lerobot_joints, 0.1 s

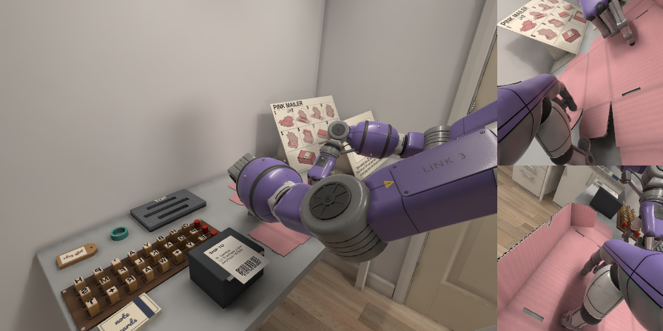R joints 60 22 -34 72 71 -82 -67, 505 -95 17, -4 0 -100, 2 100 0, 45, tips 16 6 125, 15 89 126, 6 44 73, -10 40 65. L joints 70 25 -51 60 82 -49 -63, 616 94 21, 21 -8 -97, -35 92 -15, 29, tips 16 -16 107, 16 -77 108, 6 -44 74, -10 -40 66. Torso joints 461. Base. Camera 177 614 449, 62 -68 -39, -73 -68 1
{"right_j1.pos": 59.8, "right_j2.pos": 22.1, "right_j3.pos": -34.0, "right_j4.pos": 72.0, "right_j5.pos": 71.0, "right_j6.pos": -82.3, "right_j7.pos": -66.9, "right_grip.pos": 47, "right_thumb_x.pos": 15.7, "right_thumb_y.pos": 6.2, "right_thumb_z.pos": 125.1, "right_index_x.pos": 14.6, "right_index_y.pos": 88.6, "right_index_z.pos": 125.9, "right_middle_x.pos": 6.3, "right_middle_y.pos": 43.7, "right_middle_z.pos": 72.6, "right_ring_x.pos": -9.9, "right_ring_y.pos": 40.3, "right_ring_z.pos": 64.6, "left_j1.pos": 70.1, "left_j2.pos": 24.8, "left_j3.pos": -50.8, "left_j4.pos": 59.6, "left_j5.pos": 82.4, "left_j6.pos": -49.2, "left_j7.pos": -62.6, "left_grip.pos": 30, "left_thumb_x.pos": 15.9, "left_thumb_y.pos": -16.0, "left_thumb_z.pos": 107.4, "left_index_x.pos": 16.0, "left_index_y.pos": -76.9, "left_index_z.pos": 107.8, "left_middle_x.pos": 6.3, "left_middle_y.pos": -43.6, "left_middle_z.pos": 74.3, "left_ring_x.pos": -9.9, "left_ring_y.pos": -40.2, "left_ring_z.pos": 65.9, "t1.pos": 460.8, "forward.pos": 0.0, "left.pos": 0.0, "turn_left.pos": 0.0}

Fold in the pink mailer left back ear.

{"right_j1.pos": 59.4, "right_j2.pos": 21.7, "right_j3.pos": -34.2, "right_j4.pos": 69.9, "right_j5.pos": 70.9, "right_j6.pos": -81.7, "right_j7.pos": -68.6, "right_grip.pos": 55, "right_thumb_x.pos": 14.6, "right_thumb_y.pos": 1.4, "right_thumb_z.pos": 124.4, "right_index_x.pos": 15.0, "right_index_y.pos": 93.3, "right_index_z.pos": 125.6, "right_middle_x.pos": 6.4, "right_middle_y.pos": 43.8, "right_middle_z.pos": 72.1, "right_ring_x.pos": -9.9, "right_ring_y.pos": 40.3, "right_ring_z.pos": 64.7, "left_j1.pos": 71.8, "left_j2.pos": 23.6, "left_j3.pos": -51.6, "left_j4.pos": 59.9, "left_j5.pos": 82.3, "left_j6.pos": -51.4, "left_j7.pos": -62.6, "left_grip.pos": 27, "left_thumb_x.pos": 19.9, "left_thumb_y.pos": -19.6, "left_thumb_z.pos": 105.5, "left_index_x.pos": 15.9, "left_index_y.pos": -77.6, "left_index_z.pos": 108.2, "left_middle_x.pos": 6.3, "left_middle_y.pos": -43.3, "left_middle_z.pos": 74.8, "left_ring_x.pos": -9.9, "left_ring_y.pos": -40.2, "left_ring_z.pos": 66.0, "t1.pos": 459.9, "forward.pos": 0.0, "left.pos": -0.1, "turn_left.pos": 0.0}
